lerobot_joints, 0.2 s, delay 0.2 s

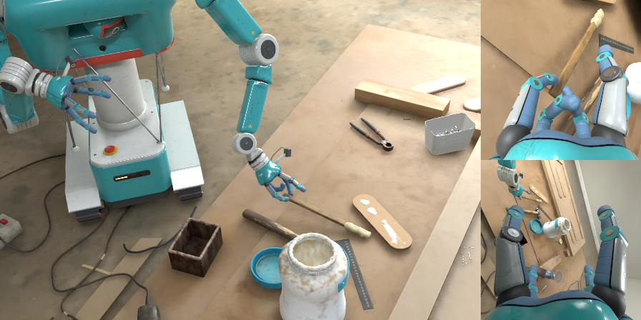R joints 30 3 -12 142 45 -87 49, 406 -17 556, 32 86 -39, 94 -23 25, 126, tips 0 -73 123, 72 0 123, 0 72 123, -72 0 123. L joints 21 39 -44 73 -26 -55 -59, 389 459 95, 47 49 -73, 50 54 68, 42, tips 0 73 123, 15 0 124, 0 17 79, -11 0 123. Torso joints 26. Camera 1650 125 1330, -76 12 -64, 22 97 -8
{"right_j1.pos": 29.8, "right_j2.pos": 3.1, "right_j3.pos": -12.4, "right_j4.pos": 142.2, "right_j5.pos": 45.1, "right_j6.pos": -87.1, "right_j7.pos": 49.2, "right_grip.pos": 100, "right_thumb_x.pos": 0.0, "right_thumb_y.pos": -72.5, "right_thumb_z.pos": 123.2, "right_index_x.pos": 72.4, "right_index_y.pos": 0.0, "right_index_z.pos": 123.3, "right_middle_x.pos": 0.0, "right_middle_y.pos": 72.4, "right_middle_z.pos": 123.3, "right_ring_x.pos": -72.4, "right_ring_y.pos": 0.0, "right_ring_z.pos": 123.3, "left_j1.pos": 20.7, "left_j2.pos": 38.8, "left_j3.pos": -44.3, "left_j4.pos": 73.4, "left_j5.pos": -25.9, "left_j6.pos": -54.8, "left_j7.pos": -59.1, "left_grip.pos": 34, "left_thumb_x.pos": 0.0, "left_thumb_y.pos": 72.9, "left_thumb_z.pos": 123.1, "left_index_x.pos": 14.6, "left_index_y.pos": 0.0, "left_index_z.pos": 124.4, "left_middle_x.pos": 0.0, "left_middle_y.pos": 17.1, "left_middle_z.pos": 78.9, "left_ring_x.pos": -11.0, "left_ring_y.pos": 0.0, "left_ring_z.pos": 123.3, "t1.pos": 25.9}

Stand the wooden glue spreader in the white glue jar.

{"right_j1.pos": 29.8, "right_j2.pos": 3.1, "right_j3.pos": -12.4, "right_j4.pos": 142.2, "right_j5.pos": 45.1, "right_j6.pos": -87.1, "right_j7.pos": 49.2, "right_grip.pos": 100, "right_thumb_x.pos": 0.0, "right_thumb_y.pos": -72.5, "right_thumb_z.pos": 123.2, "right_index_x.pos": 72.3, "right_index_y.pos": 0.0, "right_index_z.pos": 123.3, "right_middle_x.pos": 0.0, "right_middle_y.pos": 72.3, "right_middle_z.pos": 123.3, "right_ring_x.pos": -72.3, "right_ring_y.pos": 0.0, "right_ring_z.pos": 123.3, "left_j1.pos": 17.4, "left_j2.pos": 53.1, "left_j3.pos": -38.9, "left_j4.pos": 96.7, "left_j5.pos": -10.3, "left_j6.pos": -63.2, "left_j7.pos": -69.7, "left_grip.pos": 34, "left_thumb_x.pos": 0.0, "left_thumb_y.pos": 72.7, "left_thumb_z.pos": 123.1, "left_index_x.pos": 1.0, "left_index_y.pos": 0.0, "left_index_z.pos": 118.5, "left_middle_x.pos": 0.0, "left_middle_y.pos": 17.0, "left_middle_z.pos": 78.9, "left_ring_x.pos": 2.4, "left_ring_y.pos": 0.0, "left_ring_z.pos": 116.4, "t1.pos": 25.9}
